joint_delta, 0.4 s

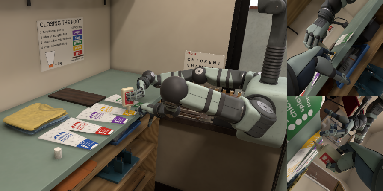R joints 93 6 46 33 -61 -51 -121, 629 74 880, 55 80 -24, -82 57 2, 23, tips 12 18 105, 18 54 106, 3 54 106, -11 53 103. L joints 115 33 52 121 21 53 -43, 553 63 790, 48 -15 -86, -82 26 -51, 61, tips 12 10 103, 13 -89 104, 5 -37 63, -9 -34 55. Torso joints 532. Base. Camera 78 1109 1331, 39 -85 -35, -90 -43 4

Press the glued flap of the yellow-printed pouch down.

R497499504496503495498485t500515497i500492498m500495498r499498499 L490503484498466505473498t500499500i500501500m500500500r500500500
